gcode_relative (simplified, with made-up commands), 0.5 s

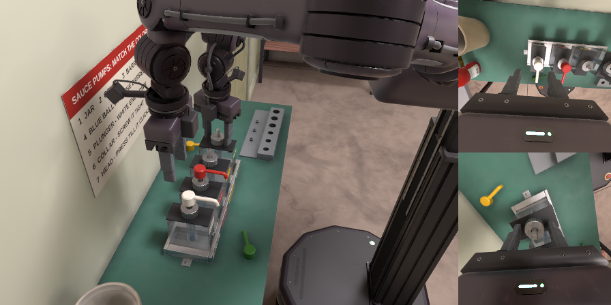R 472 57 867, 0 0 -100, -94 34 0, 51. L 484 320 992, 0 0 -100, 0 -100 0, 51. Base. Camera 277 792 1434, 17 -76 -63, -98 -22 0

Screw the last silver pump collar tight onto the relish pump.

T1 G91 G1 X-0.4 Y0.1 Z0.3 A0.1 B-0.1 C56.1 S51.4
